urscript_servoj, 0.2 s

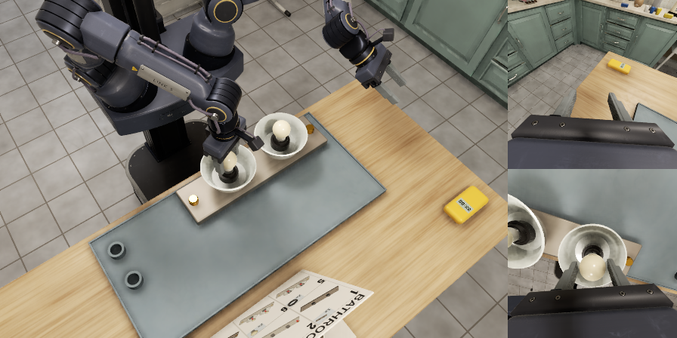R joints -17 36 8 91 -26 64 -165, 475 -67 137, 0 0 -100, 38 -92 0, 55. L joints 66 52 82 108 -126 65 -101, 583 404 178, 74 38 -56, 46 -89 0, 60. Torso joints 530. Base. Camera 948 -348 1006, -41 31 -86, 59 80 1
servoj([-0.2930, 0.6295, 0.1483, 1.5922, -0.4553, 1.1136, -2.8719]) # right
rq_move(127) # right
servoj([1.1606, 0.9129, 1.4389, 1.8785, -2.2077, 1.1419, -1.7592]) # left
rq_move(117) # left
set_torso([0.530])
set_base([0.000, 0.000, 0.0000])

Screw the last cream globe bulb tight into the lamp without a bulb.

servoj([-0.2930, 0.6307, 0.1476, 1.5918, -0.4552, 1.1134, -2.8705]) # right
rq_move(159) # right
set_base([0.000, 0.000, -0.0002])
